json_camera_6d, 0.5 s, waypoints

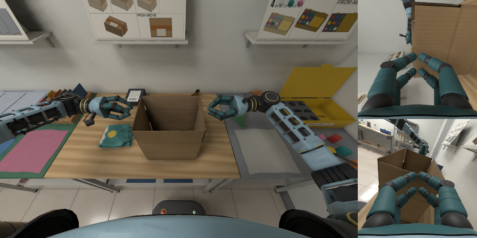R 136 -41 492, -99 12 3, -11 -94 34, 2, tips 18 -9 131, 19 9 131, -19 10 131, -19 -10 131. L -209 -40 490, 99 7 9, -12 62 78, 2, tips 19 9 131, 19 -9 131, -19 -9 131, -19 9 131. Base. Head 0 52. Camera 638, 0 -62 -78
{"right": {"position": [0.136, -0.041, 0.492], "rotation": [-0.072, -0.329, -0.942, -0.106, -0.936, 0.335], "gripper": 0.002, "thumb": [0.018, -0.009, 0.131], "index": [0.019, 0.009, 0.131], "middle": [-0.019, 0.010, 0.131], "ring": [-0.019, -0.010, 0.131]}, "left": {"position": [-0.209, -0.040, 0.490], "rotation": [-0.001, 0.785, -0.620, -0.118, 0.616, 0.779], "gripper": 0.002, "thumb": [0.019, 0.009, 0.131], "index": [0.019, -0.009, 0.131], "middle": [-0.019, -0.009, 0.131], "ring": [-0.019, 0.009, 0.131]}, "base": [0.000, 0.000, 0.000], "head": [0.001, 0.900]}

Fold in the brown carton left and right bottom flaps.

{"right": {"position": [0.133, -0.037, 0.495], "rotation": [-0.116, 0.049, -0.992, -0.245, -0.969, -0.019], "gripper": 0.002, "thumb": [0.018, -0.010, 0.132], "index": [0.019, 0.009, 0.132], "middle": [-0.019, 0.009, 0.131], "ring": [-0.019, -0.009, 0.131]}, "left": {"position": [-0.206, -0.036, 0.494], "rotation": [-0.001, 0.782, -0.623, -0.251, 0.603, 0.757], "gripper": 0.002, "thumb": [0.019, 0.009, 0.132], "index": [0.019, -0.010, 0.131], "middle": [-0.019, -0.009, 0.132], "ring": [-0.019, 0.009, 0.131]}, "base": [0.000, 0.000, 0.000], "head": [0.001, 0.900]}
